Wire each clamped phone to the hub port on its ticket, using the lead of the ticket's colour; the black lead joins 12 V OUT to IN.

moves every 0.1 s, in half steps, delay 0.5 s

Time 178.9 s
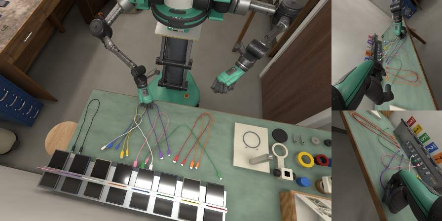C565 R475731368493600494540497408000t519541602i520554604m506544568r490540560l479540555e410669454 L567671353509592463597501524015t517474606i517433608m507456574r490460566l478461560e641633437

Rt499483504i498508501m500500506
R498502502t499485502m500500503r500500502l500500502
R498502502t499493501r500500502l500500502
R498504502
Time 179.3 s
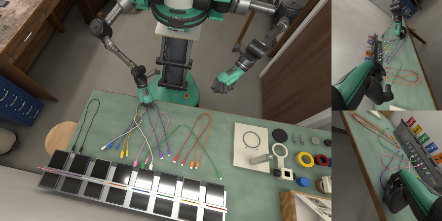C565 R475731368493600494540497408000t518541604i520553605m507544565r490541558l479541553e410669454 L568671353509592463597501524015t517474606i517433608m507456574r490460566l478461560e641633437

R500506500t500500501
R500508500t500499500
R498510500t501504500
Rt500502500i500498500
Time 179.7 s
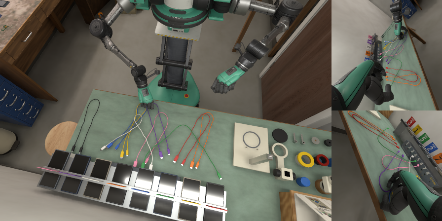C565 R475731368493600494540497408011t517528607i518564608m507544572r491540564l478540557e410669454 L568671353509592463597501524015t517474606i517433608m507456574r490460566l478461560e641633437

R498510500t501506499i501494498m500500498r499501499l501500499
Rt501510497i502490496m500500497r500500497l501500497
Rt501511497i502491496m500500497
R500508500i501496498m500500497r500500497
Rt500502501i499502501m500500497r500500497l500500498
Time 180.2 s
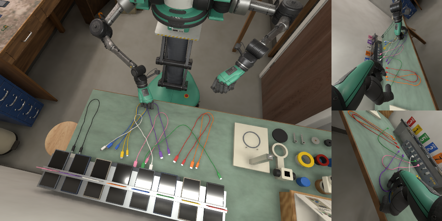C565 R475731368493600494540497408015t517524606i518564608m507544574r491540565l478540559e410669454 L568671353509592463597501524015t517474606i517433608m507456574r490460566l478461560e641633437

Rt501499502i499505503m500500497l500500498
Rt500497502i499500503m500500497r500500497l500501498
Rt500500501i500496501m500500497r500501498l500501498
R500504502t501505499i501492499m500500497l500501498
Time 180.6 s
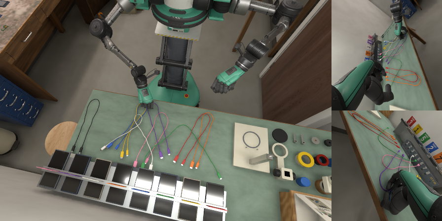C565 R475731368493600494540497408001t517534603i519556604m507544571r490540563l479540557e410669454 L567671353509592463597501524015t517474606i517433608m507456574r490460566l478461560e641633437

Rt501507497i501492497m500500497r500501498l500501498
Rt501508497i501493498m500501498l500501498
R498504502t501508497i501492498r499501498
Rm500501499
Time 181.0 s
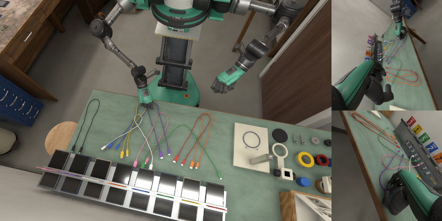C565 R475731368493600494540497408000t518537603i519556604m507544568r490540560l479540555e410669454 L567671353509592463597501524015t517474606i517433608m507456574r490460566l478461560e641633437

Rt501509496i501491496r499501499
R500506502t500510495r500502499
hold
Ri500491495
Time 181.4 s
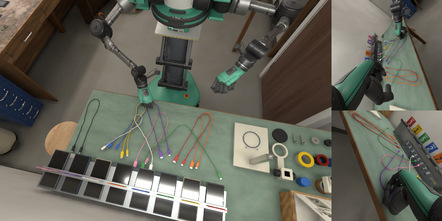C565 R475731368493600493540497408000t518538604i520552605m507544564r491541557l478541552e410669454 L568671353509592463597501524015t517474606i517433608m507456574r490460566l478461560e641633437

hold
R498506502t500508496i500493496m500500501r500500501
R499504504t500502499i499500499m500499505r500498504l500499501
Rt499494501i497509501m499498510r500497508l500499504
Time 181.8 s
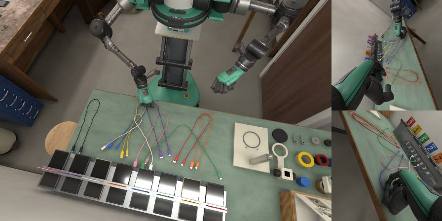C565 R475731368493600494540497408000t519538605i521551606m507545563r490542556l478542551e410669454 L567671353509592463597501524015t517474606i517433608m507456574r490460566l478461560e641633437

R499504506t498492501i496512501r500498505l501498507
R500504508t499491502i497513502m500500506
R501504512t499492502i497510502r500500502
R504504518i498507502l500500502
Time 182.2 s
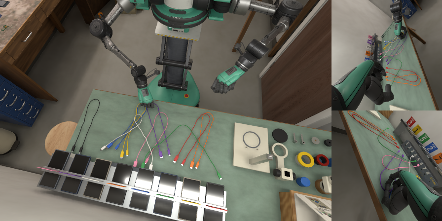C565 R475731368493600493540497408000t519538605i522551606m507545563r490543556l478542551e410669454 L568671353509592463597501524015t517474606i517433608m507456574r490460566l478461560e641633437

R505504521502502500500t500495502i498505502r500500502
R506506525502504500500t501502499i501497499
R507506529500506500500t501509497i501490496m500500497r500500498l500500498
R507508529496506499500t502513496i503486495r500500497l501500497
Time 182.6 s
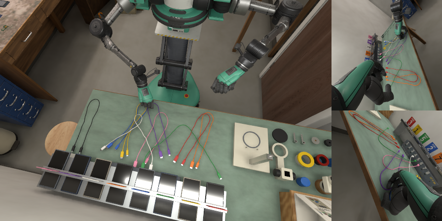C565 R475731369493600494540497408006t517532605i518563607m506543573r490540562l479539558e410669454 L568671353509592463597501524015t517474606i517433608m507456574r490460566l478461560e641633437

R506506525487504495500t501509497m500500497
R505504523480504494500t501506499m500500497r500500497l501501498
R505504521478504493500t499491504i498509505m500500503r500501503l500500502
R504506520478504493500t499488505i498511506r500500505l500500502
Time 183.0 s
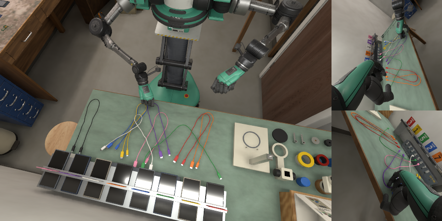C565 R476731374493600494538497407010t517530605i518566607m507544574r490540565l478539559e409669456 L568671353509592463597501524015t517474606i517433608m507456574r490460566l478461560e641633437

R504508518480504494500i497512506
R505510513485504495500t500496501i497509505l500500501
R505512511489506496500t500500499
R502510510493506497500l500499501
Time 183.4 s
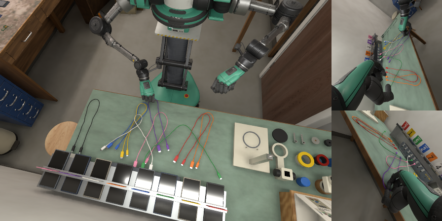C565 R477732379496599484534486407000t519540603i520556604m507544570r490540561l479540556e407671463 L567671353509592463597501524015t517474606i517433608m507456574r490460566l478461560e641633437

R502510508
R501508504502504502500t500501500i499501501
R500508502502502502500i499499500
Ri500498500
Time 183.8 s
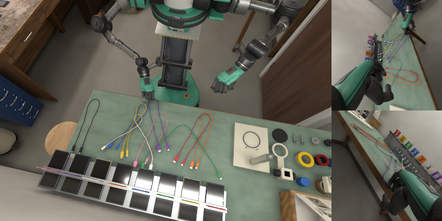C565 R478732382501595470530471409011t518529607i517566608m507544574r490540566l479540559e406674471 L567671353509592463597501524015t517474606i517433608m507456574r490460566l478461560e641633437

Ri500497500
Ri500497500
R498502498
Ri500498499
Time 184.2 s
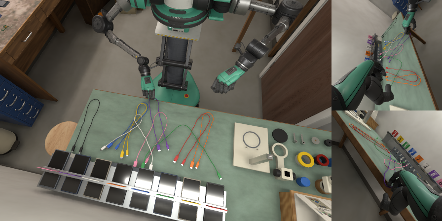C565 R479733383501595468527469409012t518530606i517568609m507544574r490540566l479539559e407676473 L568671353509592463597501524015t517474606i517433608m507456574r490460566l478461560e641633437

Ri500498499
hold
hold
hold
